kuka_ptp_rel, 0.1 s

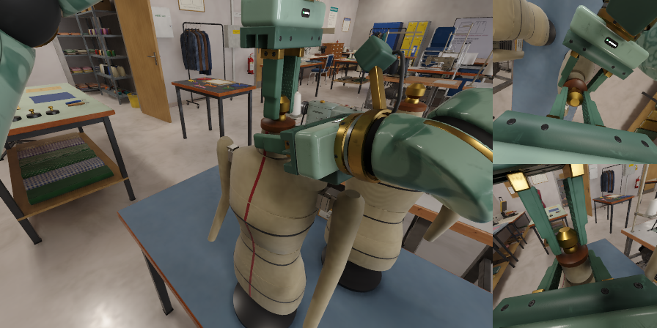R joints 109 18 -76 114 -144 52 40, 478 150 447, 44 86 -27, 89 -45 1, 47. L joints 152 26 -107 80 -95 131 -96, 477 150 493, 0 0 -100, -98 20 0, 27. Torso joints 237. Base. Head 29 30. Camera 190 44 576, 76 42 -50, 48 -88 0

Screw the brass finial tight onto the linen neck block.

R: GRIP(37.4)
L: PTP_REL {A1 0.20, A2 -0.04, A3 -0.32, A4 0.01, A5 0.32, A6 -0.21, A7 -11.98}
L: GRIP(0.0)
